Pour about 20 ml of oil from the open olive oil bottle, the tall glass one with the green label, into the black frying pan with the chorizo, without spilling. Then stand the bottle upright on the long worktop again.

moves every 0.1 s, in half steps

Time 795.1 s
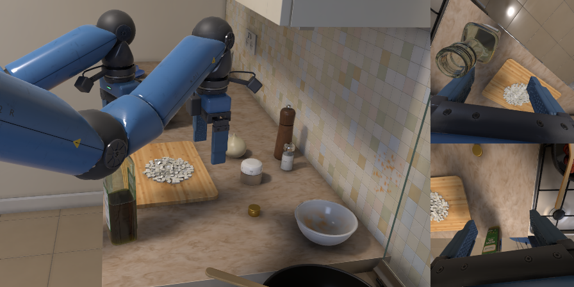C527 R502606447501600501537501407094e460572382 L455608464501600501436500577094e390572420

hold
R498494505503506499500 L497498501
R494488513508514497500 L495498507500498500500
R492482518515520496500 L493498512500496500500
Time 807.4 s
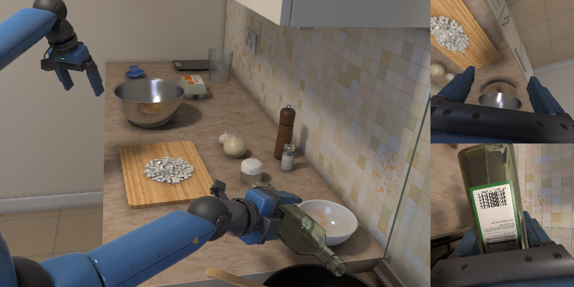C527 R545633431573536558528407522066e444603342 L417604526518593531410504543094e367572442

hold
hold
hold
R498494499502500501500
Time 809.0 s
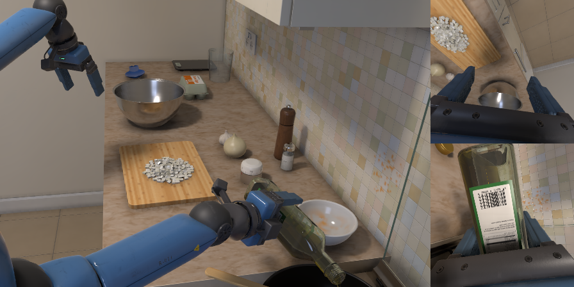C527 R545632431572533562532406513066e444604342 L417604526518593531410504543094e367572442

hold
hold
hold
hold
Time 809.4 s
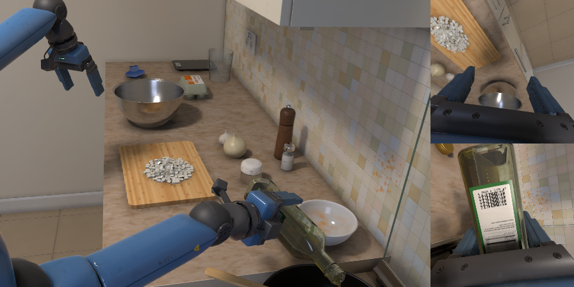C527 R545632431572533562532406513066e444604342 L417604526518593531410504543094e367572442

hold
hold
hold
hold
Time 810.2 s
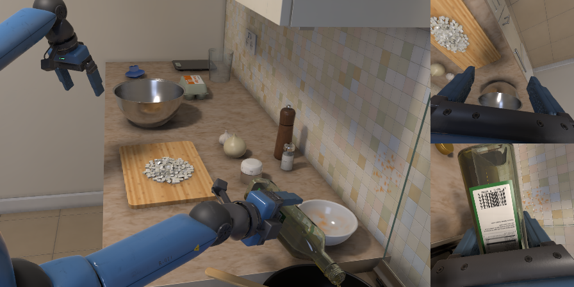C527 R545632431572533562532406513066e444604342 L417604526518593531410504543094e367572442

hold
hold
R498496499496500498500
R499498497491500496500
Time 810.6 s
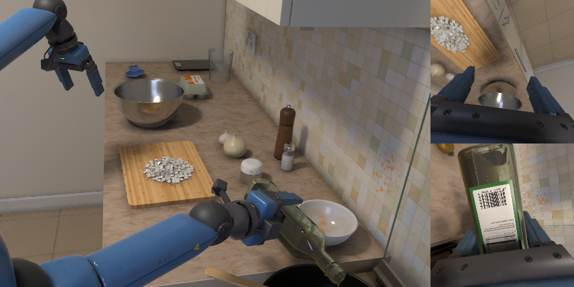C527 R545632431572533561531406515066e444604342 L417604526518593531410504543094e367572442

R499498497482500492500
R497496497474500489500
R497496497470500489500
R495496498468498488500
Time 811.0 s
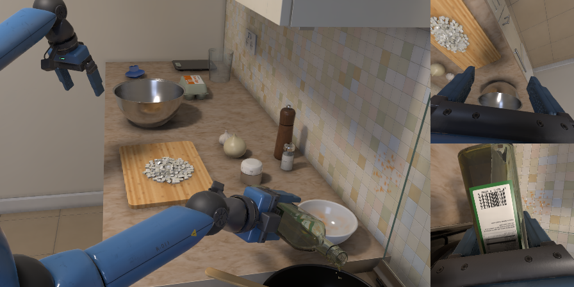C527 R545633431575539554524409534066e444603343 L417604526518593531410504543094e367572442

R485494500469498486500
R472492503469496486500
R457488508469494486500
R440484513470492485500
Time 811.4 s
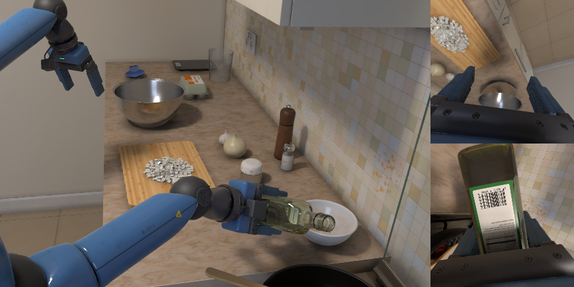C527 R538631432577543546512418556066e441604344 L417604526518593531410503543094e367572442

R423482516470490485500 L496498498
R411480520470488485500
R403480521470488485500
R402482525470486483500
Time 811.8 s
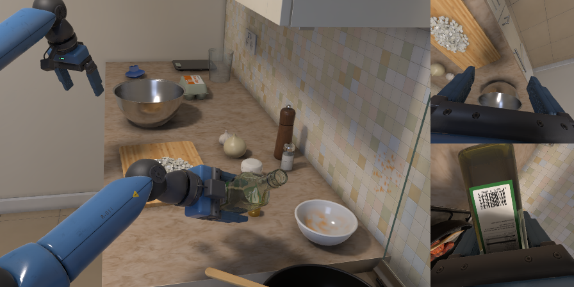C527 R521628436579544543499431572066e433606342 L417604526518593531410504543094e367572442

R402484525470486483500
R400484524472488483500
R400488524473488482500
R400490524471486481500
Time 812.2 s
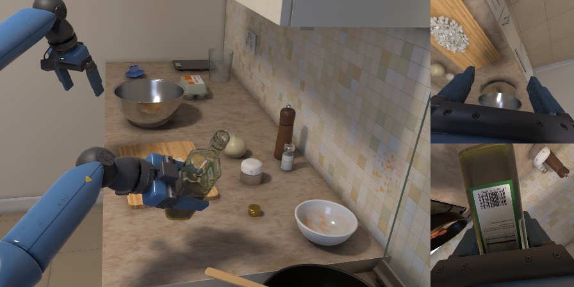C527 R497625442581542541481453586066e427607341 L417604526518593531410504543094e367572442

R400494524471486481500
R400498524474488480500
R404506525475488478500
R408514525473486477500
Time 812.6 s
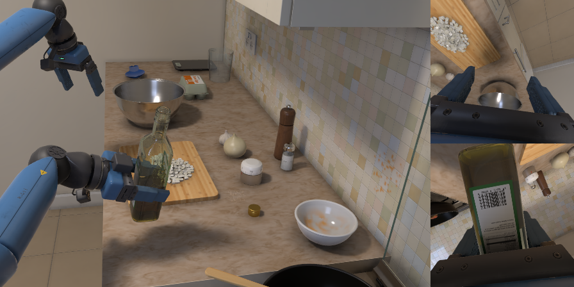C527 R475626447584536540467476591066e422606343 L417604526518593531410504543094e367572442

R419524521474486480500
R434530517478488481500
R453534512481488483500
R468536508486490487500
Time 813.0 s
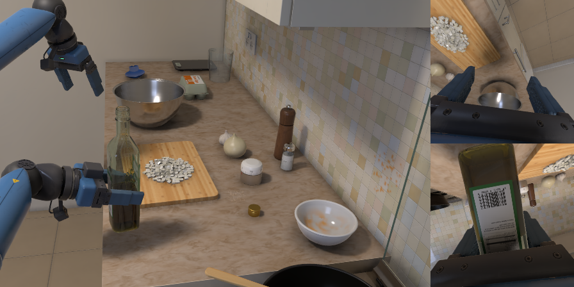C527 R462633450585531543456496590066e419606346 L417604526518593531410504543094e367572442

R481534503492494492500
R491530500495498496500
R496522498
R496514498
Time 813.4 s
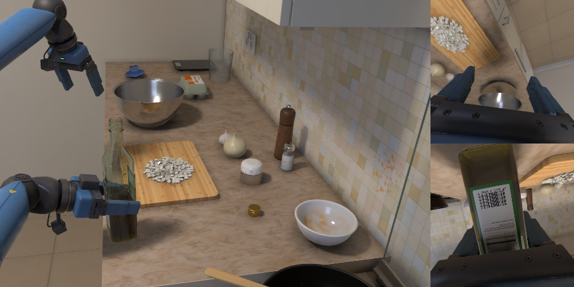C527 R461640451585529543455501589066e418605347 L417604526518593531410504543094e367572442

R498508499
R498502499
hold
hold
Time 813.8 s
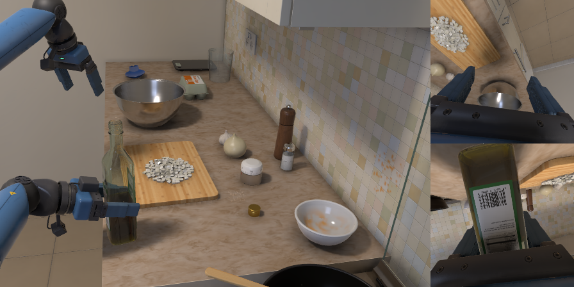C527 R461641451585529543455500589066e418605348 L417604526518593531410504543094e367572442

hold
hold
hold
hold
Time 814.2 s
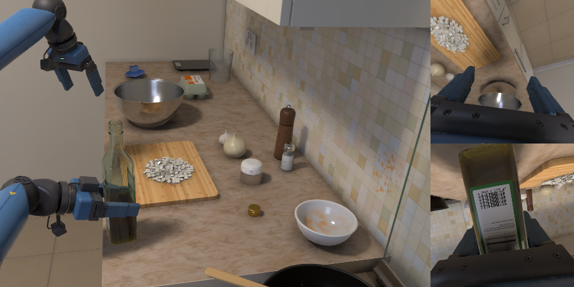C527 R461641451585529543455500589066e418605348 L417604526518593531410504543094e367572442

hold
hold
hold
hold
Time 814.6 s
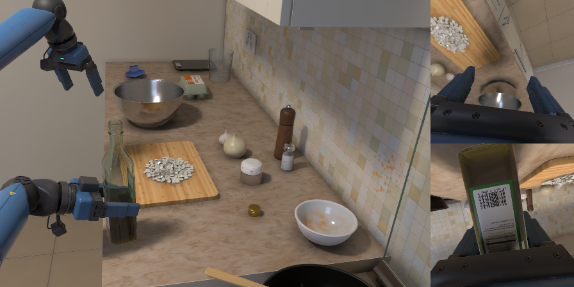C527 R461641451585529543455500589066e418605348 L417604526518593531410504543094e367572442

hold
hold
hold
hold
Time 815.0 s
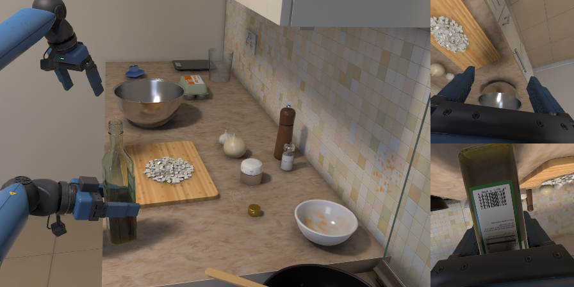C527 R461641451585529543455500589066e418605348 L417604526518593531410504543094e367572442

hold
hold
hold
hold
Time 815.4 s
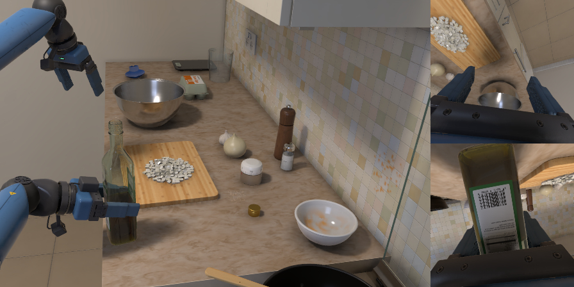C527 R461641451585529543455500589066e418605348 L417604526518593531410504543094e367572442

hold
hold
hold
hold
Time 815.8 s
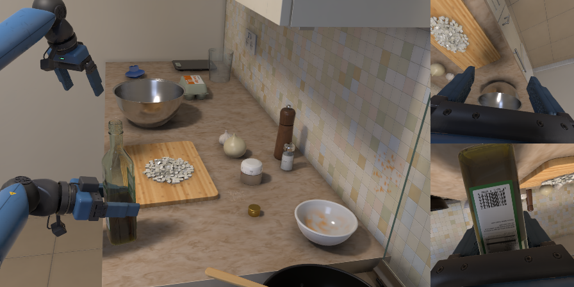C527 R461641451585529543455500589066e418605348 L417604526518593531410504543094e367572442

hold
hold
hold
hold
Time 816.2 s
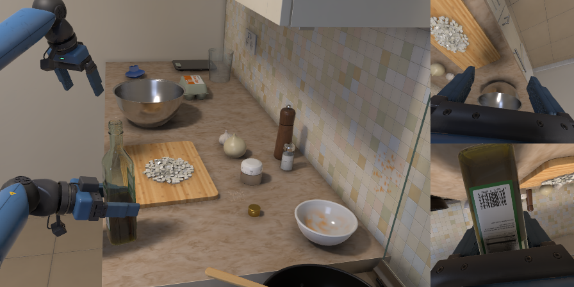C527 R461641451585529543455500589066e418605348 L417604526518593531410504543094e367572442

hold
hold
hold
hold
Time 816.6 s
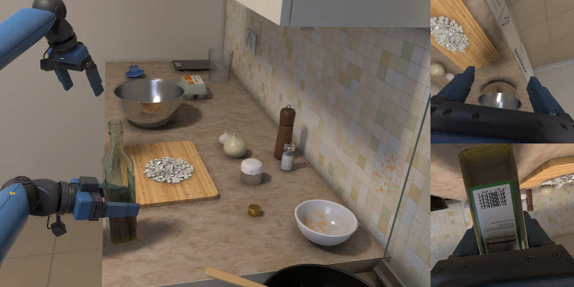C527 R461641451585529543455500589066e418605348 L417604526518593531410504543094e367572442

hold
hold
hold
hold
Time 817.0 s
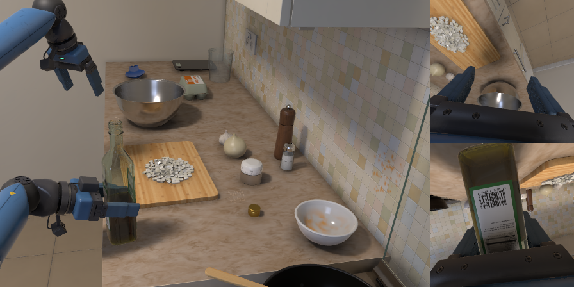C527 R461641451585529543455500589066e418605348 L417604526518593531410504543094e367572442

hold
hold
hold
hold
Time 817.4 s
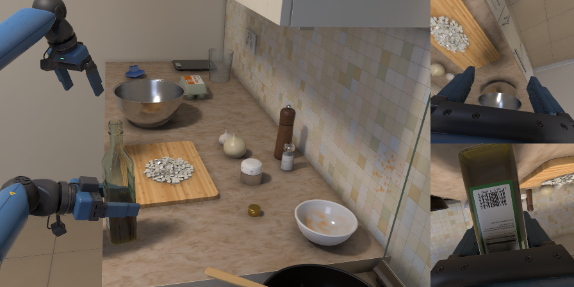C527 R461641451585529543455500589066e418605348 L417604526518593531410504543094e367572442

hold
hold
hold
hold
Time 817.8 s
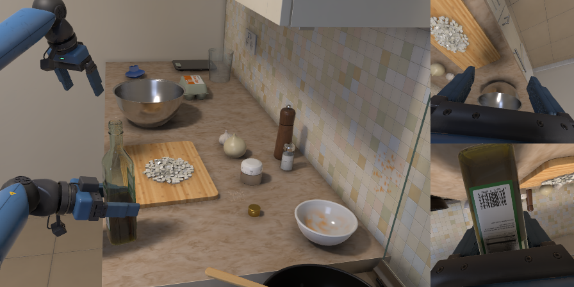C527 R461641451585529543455500589066e418605348 L417604526518593531410504543094e367572442

hold
hold
hold
hold
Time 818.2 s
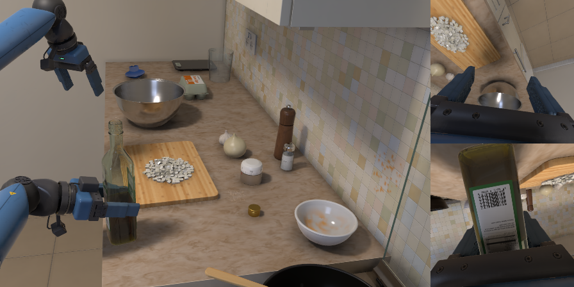C527 R461641451585529543455500589066e418605348 L417604526518593531410504543094e367572442

hold
hold
hold
hold
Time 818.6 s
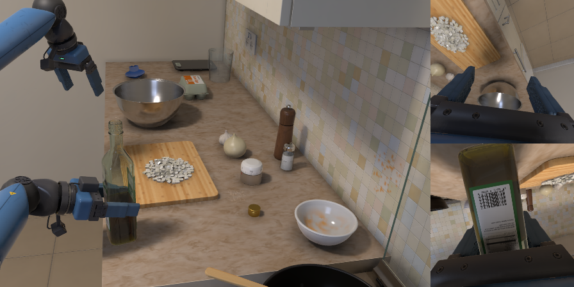C527 R461641451585529543455500589066e418605348 L417604526518593531410504543094e367572442

hold
hold
hold
hold
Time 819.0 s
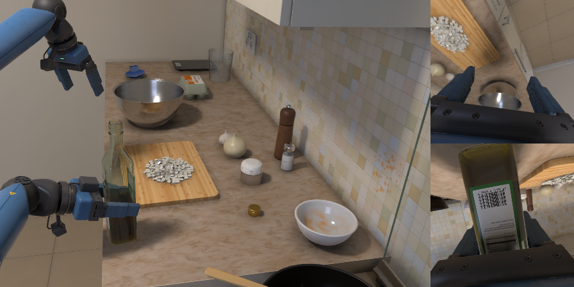C527 R461641451585529543455500589066e418605348 L417604526518593531410504543094e367572442

hold
hold
hold
hold
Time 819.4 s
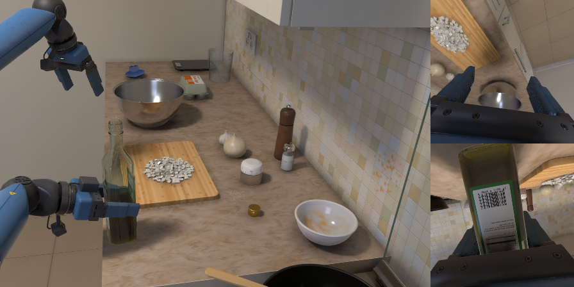C527 R461641451585529543455500589066e418605348 L417604526518593531410504543094e367572442

hold
hold
hold
hold
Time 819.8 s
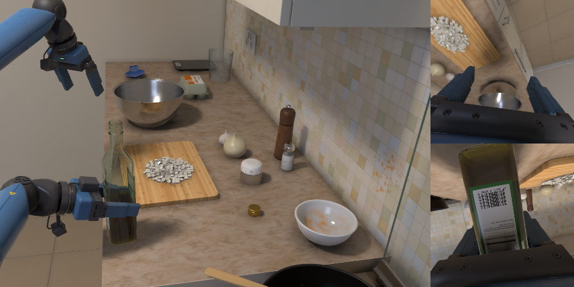C527 R461641451585529543455500589066e418605348 L417604526518593531410504543094e367572442

hold
hold
hold
hold
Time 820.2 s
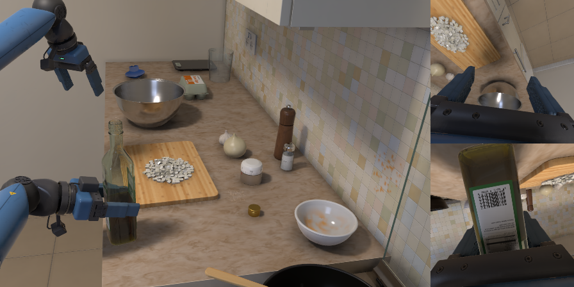C527 R461641451585529543455500589066e418605348 L417604526518593531410504543094e367572442

hold
hold
hold
hold
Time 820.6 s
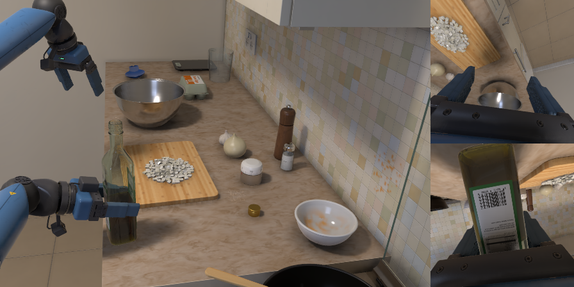C527 R461641451585529543455500589066e418605348 L417604526518593531410504543094e367572442

hold
hold
hold
hold
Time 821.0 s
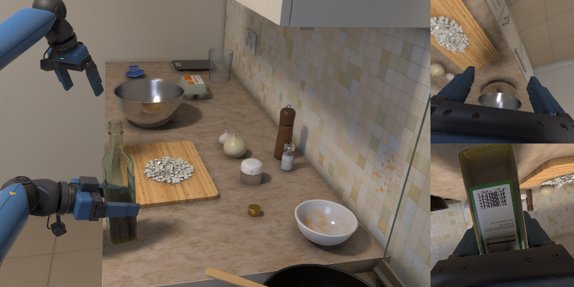C527 R461641451585529543455500589066e418605348 L417604526518593531410504543094e367572442

hold
hold
hold
hold
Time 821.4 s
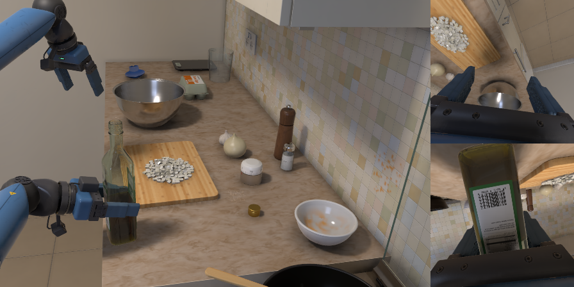C527 R461641451585529543455500589066e418605348 L417604526518593531410504543094e367572442

hold
hold
hold
hold
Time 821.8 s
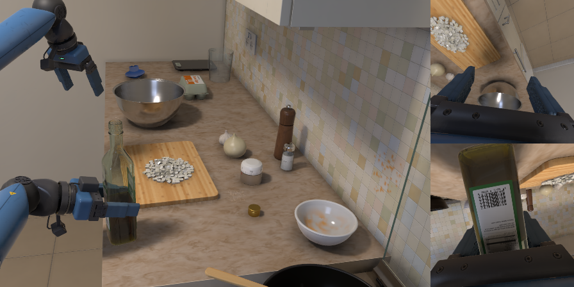C527 R461641451585529543455500589066e418605348 L417604526518593531410504543094e367572442

hold
hold
hold
hold
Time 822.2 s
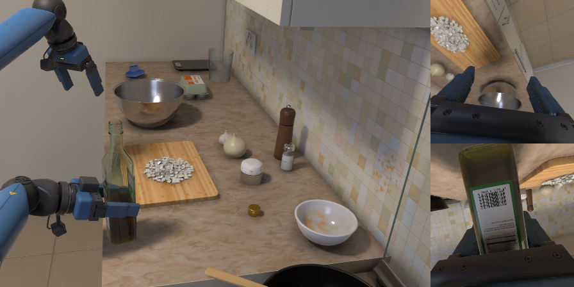C527 R461641451585529543455500589066e418605348 L417604526518593531410504543094e367572442

hold
hold
hold
hold
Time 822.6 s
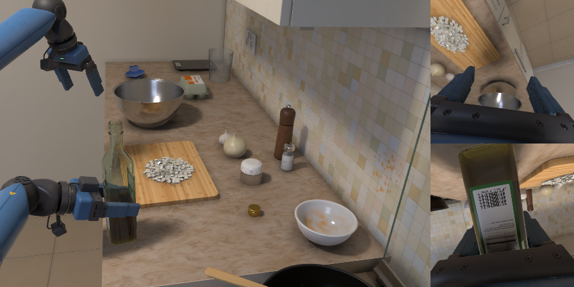C527 R461641451585529543455500589066e418605348 L417604526518593531410504543094e367572442

hold
hold
hold
hold
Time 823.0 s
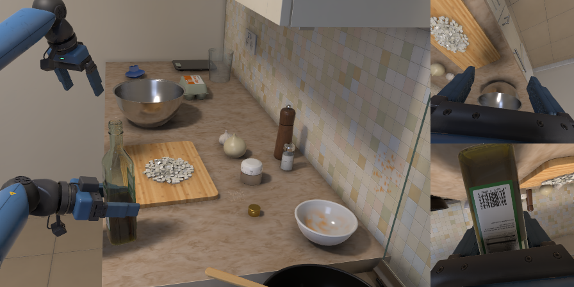C527 R461641451585529543455500589066e418605348 L417604526518593531410504543094e367572442

hold
hold
hold
hold
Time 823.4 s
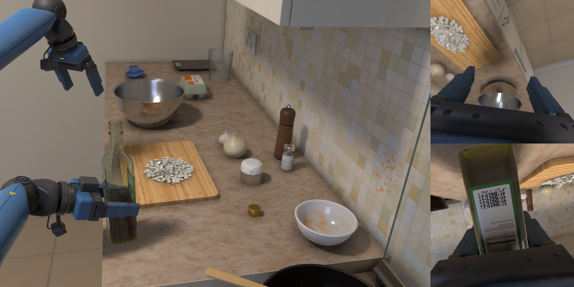C527 R461641451585529543455500589066e418605348 L417604526518593531410504543094e367572442

hold
hold
hold
hold
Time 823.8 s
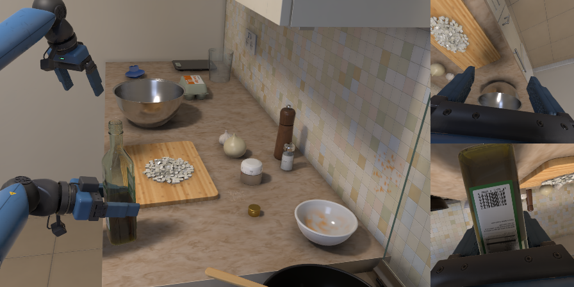C527 R461641451585529543455500589066e418605348 L417604526518593531410504543094e367572442

hold
hold
hold
hold
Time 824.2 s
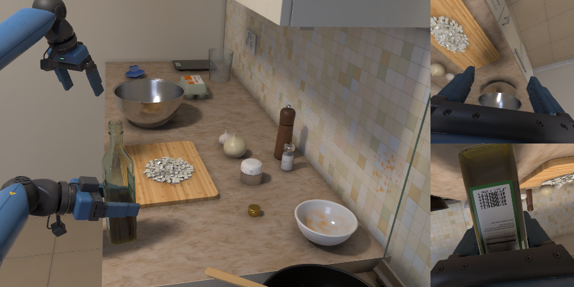C527 R461641451585529543455500589066e418605348 L417604526518593531410504543094e367572442

hold
hold
hold
hold
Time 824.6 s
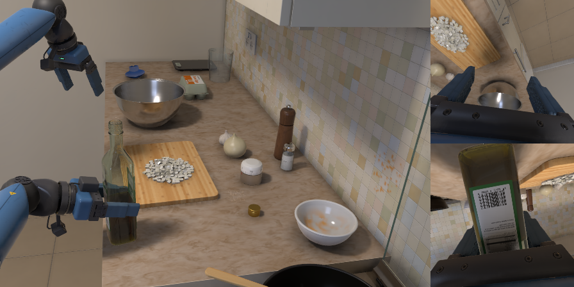C527 R461641451585529543455500589066e418605348 L417604526518593531410504543094e367572442

hold
hold
hold
hold
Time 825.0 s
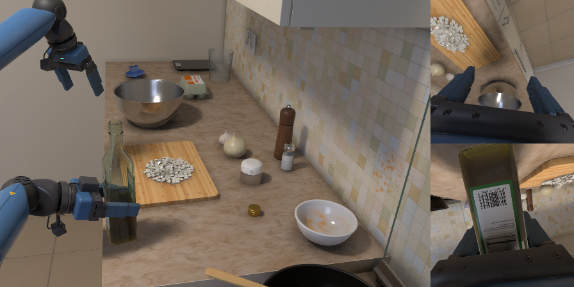C527 R461641451585529543455500589066e418605348 L417604526518593531410504543094e367572442

hold
R501500498500500500528
hold
hold
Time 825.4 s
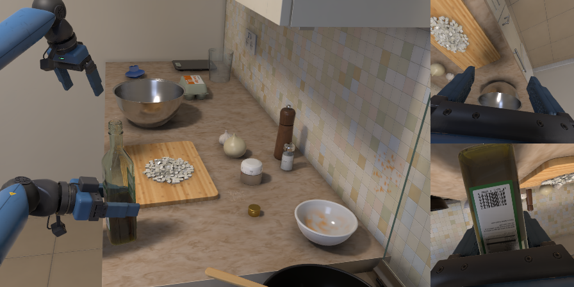C527 R461641451585529543455500589066e418605348 L417604526518593531410504543094e367572442

hold
hold
hold
R498500499
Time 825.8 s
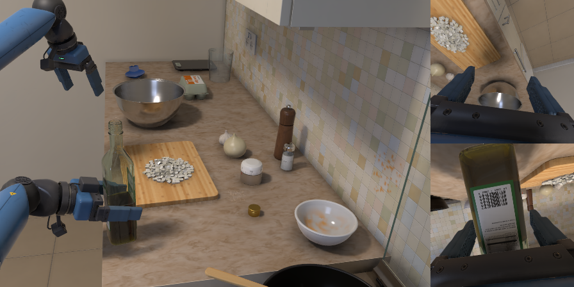C527 R461641451585529543455500589094e418605348 L417604526518593531410504543094e367572442

R491494496
R484486493
R468476484
R448468473
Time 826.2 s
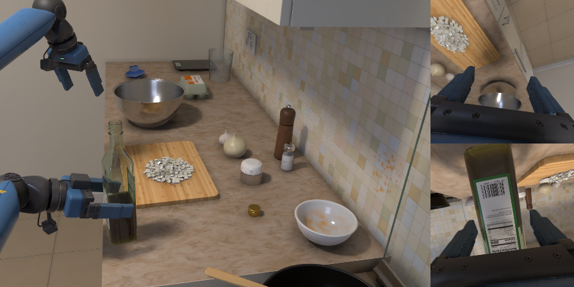C527 R455637448585530543455500589094e417606346 L417604526518593531410504543094e367572442

R434458467
R428446464
R431442463
R438440468
